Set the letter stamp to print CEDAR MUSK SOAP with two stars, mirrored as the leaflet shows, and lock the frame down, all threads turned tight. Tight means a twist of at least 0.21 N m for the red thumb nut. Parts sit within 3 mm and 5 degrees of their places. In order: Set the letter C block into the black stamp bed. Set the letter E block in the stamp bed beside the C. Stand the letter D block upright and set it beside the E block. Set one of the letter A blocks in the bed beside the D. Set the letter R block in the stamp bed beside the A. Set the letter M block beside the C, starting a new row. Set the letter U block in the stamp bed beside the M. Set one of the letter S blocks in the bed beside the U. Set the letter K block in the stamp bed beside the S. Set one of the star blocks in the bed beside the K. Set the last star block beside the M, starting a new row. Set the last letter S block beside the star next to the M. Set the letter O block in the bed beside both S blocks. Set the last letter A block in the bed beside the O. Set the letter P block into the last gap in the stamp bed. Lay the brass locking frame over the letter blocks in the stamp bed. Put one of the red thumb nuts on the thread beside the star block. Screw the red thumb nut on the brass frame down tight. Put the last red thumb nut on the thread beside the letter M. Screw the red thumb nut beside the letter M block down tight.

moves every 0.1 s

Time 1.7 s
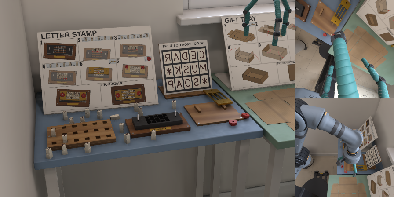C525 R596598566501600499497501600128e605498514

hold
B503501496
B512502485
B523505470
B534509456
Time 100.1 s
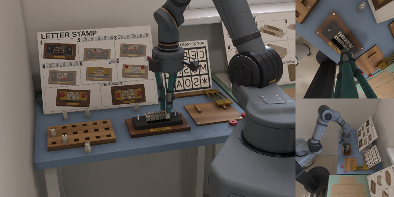C525 R512647542499600500475500597013e540530510

R501502500
R501504499
R500504499e502503502
R500504500
R500504500
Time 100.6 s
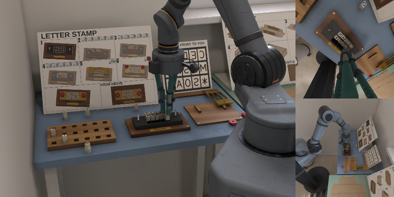C525 R513649542499600500475499597013e540531511

R500505500
R500505500
R500504500
R500502500
hold
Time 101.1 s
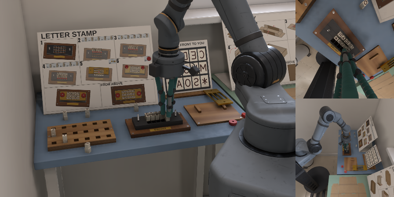C525 R513651542499600500475500597013e539532512

hold
R500500500500500500512
hold
hold
hold
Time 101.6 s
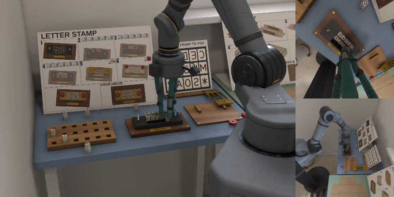C525 R513651542499600500475500597026e539532512

hold
hold
R499497500
R497490499
R488487493
R473490484500501500500
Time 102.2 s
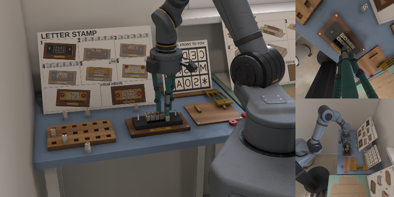C525 R509647540499600500475499597026e539530510

R459495477500502500500
R451498473500503499500
R448499470500503499500
R447500469499503500500
R447500470499503501500
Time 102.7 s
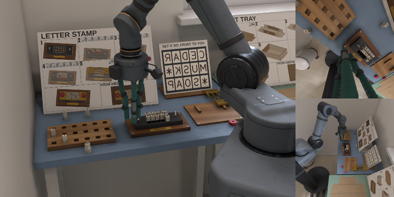C525 R485646525500600500480500598026e522531502

R447500471500503501500
R447500470500503500500
R447501470500503500500
R454506474500502501500
R465513480
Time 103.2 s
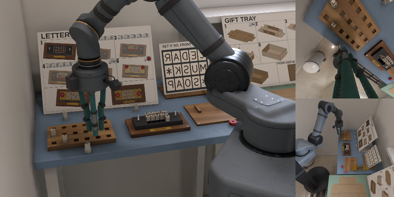C525 R456648508501600500485500599026e502537492

R479514488500501501500
R491511496
R498507500
hold
hold
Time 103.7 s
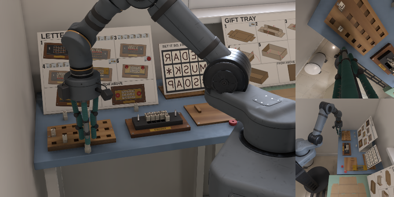C525 R452652506500600500486500599026e496541491

hold
hold
R500505500
R499510500500499500500
R499510500
R499508500
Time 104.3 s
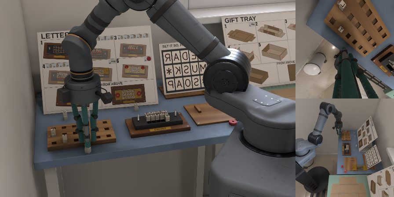C525 R452655506500600500485500599026e495543491

R500505500
R500502500
hold
hold
R500500500500500500474
hold
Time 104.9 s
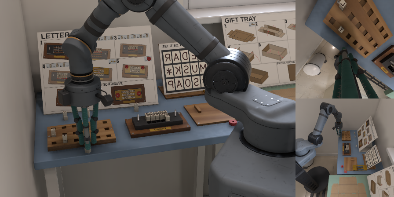C525 R451657506500600500485500599026e494543492

hold
hold
hold
hold
hold
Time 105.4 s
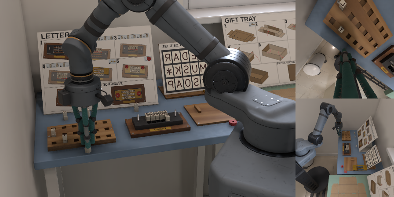C525 R451657506500600500485500599014e494543492

hold
hold
hold
R500486500500501500500
R502471501500503500500
R509464504500507500500
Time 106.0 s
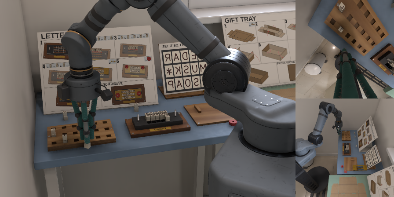C525 R452651506500600500487500599013e497540491

R518467509500511500500
R533478519499516499500
R546489527499521499500
R555497531500526499500
R558499533500529499500
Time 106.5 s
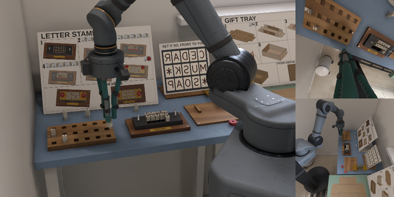C525 R471640517500600500521500598013e514531495

R558500533500530499500
R558501533500529499500e539494516
R558502533501526499500
R555503531501522500500
R542509524501516500500
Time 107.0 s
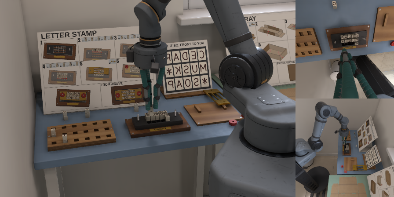C525 R502641536500600501566499575013e534527504

R527515515500509499500
R513515508
R503511503
R500506500501500500500
hold
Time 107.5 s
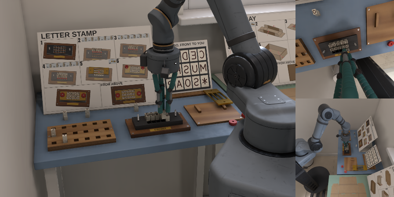C525 R509647540501600501572499569013e536529509

hold
hold
R499500500
R499502500
R499504500
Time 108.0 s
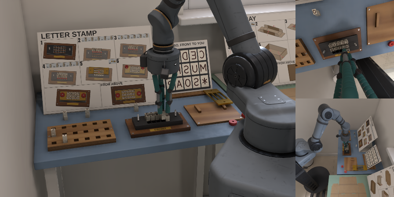C525 R509648540501600501572499569013e536529509

R499505500
R499505500
R500504500
R500504500
R500504500
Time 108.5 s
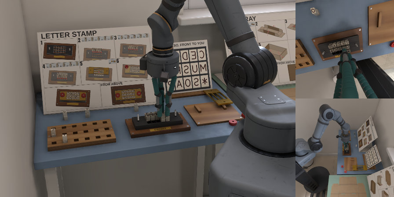C525 R509650540501600501572499569013e534531510

R500504500
hold
R500501500
hold
hold
R500500500500500500512
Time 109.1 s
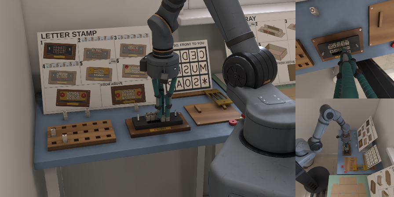C525 R509651540501600501572499569013e534531511

hold
hold
hold
R500499500
R498493503500502500500
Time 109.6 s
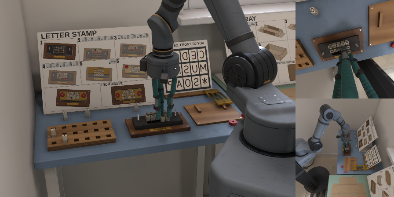C525 R509651540501600501572499569026e534531511

R494487509500504500500
R483487525499511500500
R472492541499519500500
R465498552499525500500
R463501555500528501500
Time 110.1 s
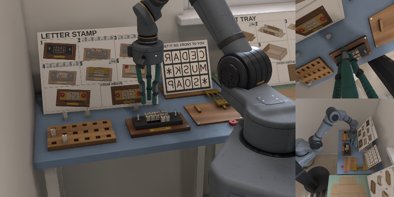C525 R496646559501600499590500543026e527537518

R467505549501524501500
R474510539501517501500
R484512523501509501500
R494511510
R499506503
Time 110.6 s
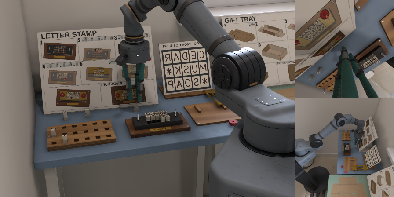C525 R486651573500600499597500522026e517552529

R500501501
R499500500501500500500
hold
hold
R500506501
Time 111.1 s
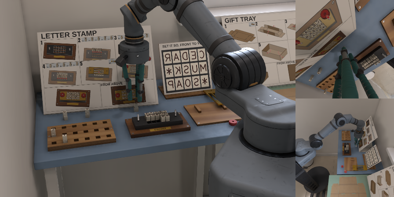C525 R486651573500600500597500523026e517552528

R501513501500499500500
R501513501
R500509500
R500505500
hold
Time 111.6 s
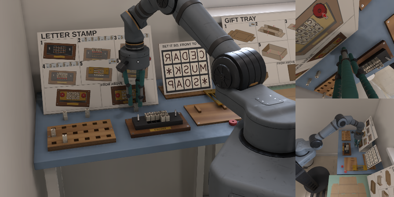C525 R486657573500600500597500523026e516555530

hold
hold
R500500500500500500474
hold
hold
hold
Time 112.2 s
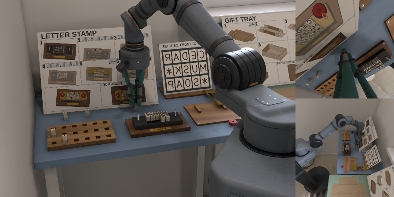C525 R486657573500600500597500523015e516555530

hold
hold
hold
hold
hold
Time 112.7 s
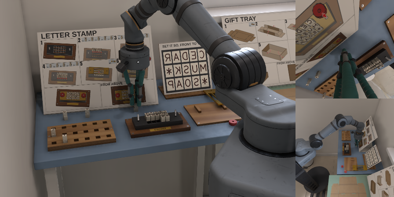C525 R486657573500600500597500523014e516555530

hold
R500487500500497500500
R500474499500494500500
R503468495500485500500
R505470490500476500500
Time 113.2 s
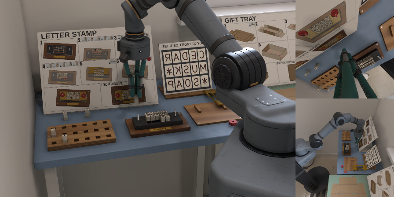C525 R487646572500600501592500539013e518550527

R510477482499468499500
R514485475499463499500
R516492471499460499500
R517497470499458499500
R517500469499457499500
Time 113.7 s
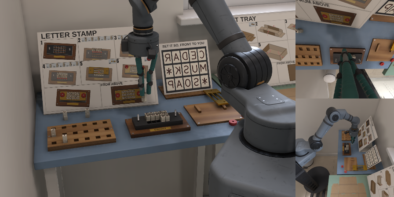C525 R494640560500600500550500587013e526538518

R517501469499457499500
R518502466499458500500e520486483
R519505465499460500500e520488484
R516510471499470499500
R510515480499482499500
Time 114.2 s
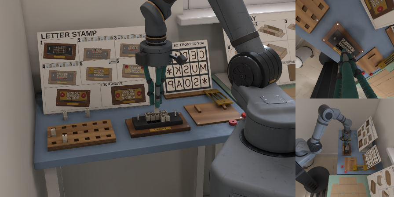C525 R504643541501600500476500597013e536530509

R504515490499492499500
R502510498499498500500
R501505501
hold
hold
hold
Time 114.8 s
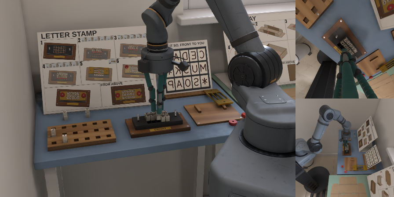C525 R505647540501600499472501596013e535532510

R500501500
R500503500
R500504500
R500504500
R500504500
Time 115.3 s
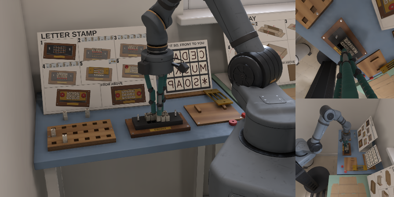C525 R505648540501600499472501596013e534532511

R500505500
R500505500
R500504500
R500503500
hold
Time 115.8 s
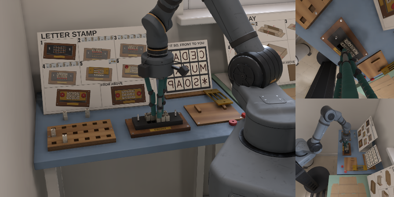C525 R505651540501600499472501596013e533533512

hold
hold
R500500500500499500512
hold
hold
hold
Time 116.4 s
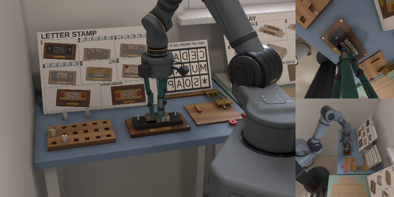C525 R505651540501600499471501596026e533533512

hold
hold
R498496500
R496490501500499500500
R484487506501496501500
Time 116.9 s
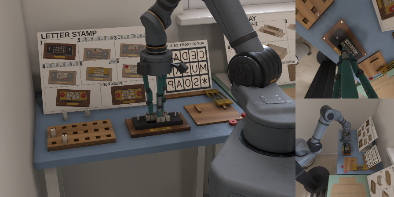C525 R503648540501600499470501595026e533533511

R466490513501492501500
R450495518501487501500
R441499521502482501500
R439500523503479502500
R438499523504477503500
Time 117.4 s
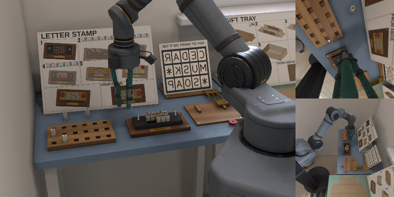C525 R475646551498600502443497582026e518541515

R438500524504478503500
R437500524504479502500
R442504522504482502500
R452511518503487502500
R468514513503493501500
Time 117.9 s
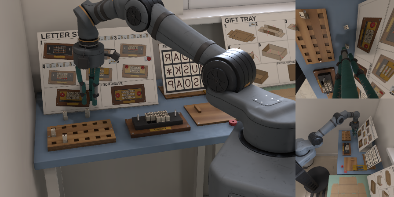C525 R446649560495600505420493560026e495563519

R485513507502497501500
R496508503
hold
hold
hold
